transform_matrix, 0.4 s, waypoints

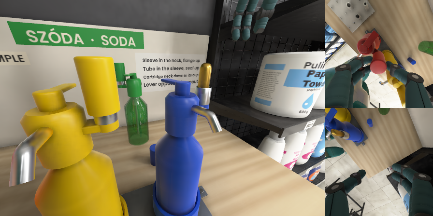R 497 -194 366, 0 1 -100, 98 -18 0, 59, tips 0 -39 145, 12 38 147, -12 37 147. L 288 210 300, 0 0 -100, 93 -37 0, 26, tips 0 22 145, 12 -22 146, -12 -20 146. Base. Camera 200 -1 301, 93 -1 -37, -1 -100 0
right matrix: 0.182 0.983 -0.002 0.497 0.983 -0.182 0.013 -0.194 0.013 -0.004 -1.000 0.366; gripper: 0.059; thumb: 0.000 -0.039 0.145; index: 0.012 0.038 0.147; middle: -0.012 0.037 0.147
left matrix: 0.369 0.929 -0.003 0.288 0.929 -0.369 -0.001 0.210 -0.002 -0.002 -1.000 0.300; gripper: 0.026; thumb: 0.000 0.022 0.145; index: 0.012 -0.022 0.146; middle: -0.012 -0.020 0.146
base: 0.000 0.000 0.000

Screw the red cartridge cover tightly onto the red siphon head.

right gripper: 0.060; index: 0.012 0.037 0.147; middle: -0.012 0.038 0.147
left matrix: 0.944 0.330 -0.003 0.288 0.330 -0.944 0.002 0.209 -0.002 -0.003 -1.000 0.298; gripper: 0.011; thumb: 0.000 0.002 0.137; index: 0.012 -0.006 0.141; middle: -0.012 -0.005 0.141
